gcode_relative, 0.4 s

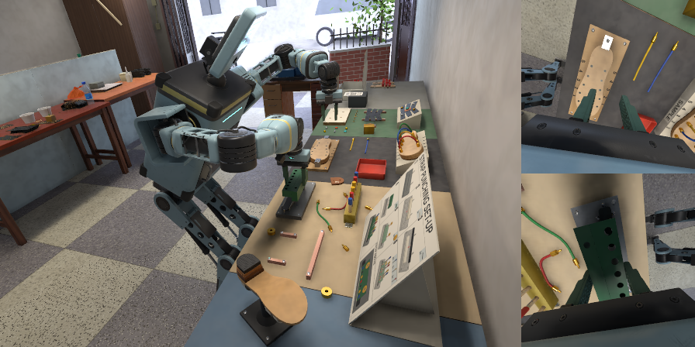R 428 -84 864, 0 0 -100, -100 0 0, 54. L 475 348 953, 0 1 -100, 99 13 0, 43. Base. Camera 732 -1025 1443, -37 80 -47, 93 36 -12

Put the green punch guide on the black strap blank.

T1 G91 G1 X-0.2 Y-0.3 Z-21.1 A0.0 B0.0 C0.0 S45.8
